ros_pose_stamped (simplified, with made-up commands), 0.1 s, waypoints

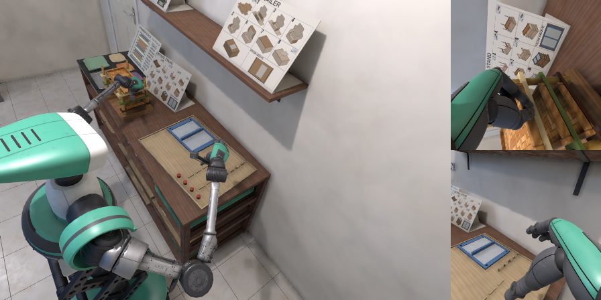R 530 -55 393, 11 64 -77, 84 36 41, 96, tips 15 -12 123, 21 106 124, 4 106 125, -13 107 122, -28 104 102. L 533 748 220, -1 60 -80, -100 -3 -1, 0, tips 15 -39 124, 17 -50 125, 7 -44 69, -10 -41 61, -21 -40 55. Base. Camera 56 -621 1191, 49 49 -72, 79 -61 12
right_pose: {position: {x: 0.5305, y: -0.0549, z: 0.3926}, orientation: {x: -0.467, y: -0.815, z: -0.321, w: 0.120}}
right_gripper: {position: 0.0960}
right_thumb: {thumb_x: 0.0150, thumb_y: -0.0121, thumb_z: 0.1230}
right_index: {index_x: 0.0211, index_y: 0.1057, index_z: 0.1242}
right_middle: {middle_x: 0.0040, middle_y: 0.1064, middle_z: 0.1253}
right_ring: {ring_x: -0.0125, ring_y: 0.1067, ring_z: 0.1216}
right_little: {little_x: -0.0281, little_y: 0.1044, little_z: 0.1022}
left_pose: {position: {x: 0.5329, y: 0.7480, z: 0.2195}, orientation: {x: -0.682, y: 0.658, z: 0.225, w: 0.223}}
left_gripper: {position: 0.0000}
left_thumb: {thumb_x: 0.0151, thumb_y: -0.0389, thumb_z: 0.1241}
left_index: {index_x: 0.0174, index_y: -0.0502, index_z: 0.1253}
left_middle: {middle_x: 0.0067, middle_y: -0.0439, middle_z: 0.0687}
left_ring: {ring_x: -0.0096, ring_y: -0.0410, ring_z: 0.0609}
left_little: {little_x: -0.0214, little_y: -0.0400, little_z: 0.0553}
base: {forward: 0.0000, left: 0.0000, turn_left: 0.000}

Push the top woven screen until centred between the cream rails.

right_pose: {position: {x: 0.5310, y: -0.0548, z: 0.3934}, orientation: {x: -0.467, y: -0.815, z: -0.321, w: 0.120}}
right_thumb: {thumb_x: 0.0149, thumb_y: -0.0120, thumb_z: 0.1231}
right_index: {index_x: 0.0211, index_y: 0.1056, index_z: 0.1243}
right_middle: {middle_x: 0.0039, middle_y: 0.1063, middle_z: 0.1253}
right_ring: {ring_x: -0.0126, ring_y: 0.1067, ring_z: 0.1216}
left_pose: {position: {x: 0.5329, y: 0.7490, z: 0.2194}, orientation: {x: -0.685, y: 0.656, z: 0.226, w: 0.223}}
left_thumb: {thumb_x: 0.0149, thumb_y: -0.0435, thumb_z: 0.1228}
left_index: {index_x: 0.0174, index_y: -0.0472, index_z: 0.1243}
left_middle: {middle_x: 0.0066, middle_y: -0.0439, middle_z: 0.0693}
left_ring: {ring_x: -0.0097, ring_y: -0.0411, ring_z: 0.0612}
left_little: {little_x: -0.0207, little_y: -0.0402, little_z: 0.0551}
base: {forward: -0.0004, left: 0.0000, turn_left: 0.001}
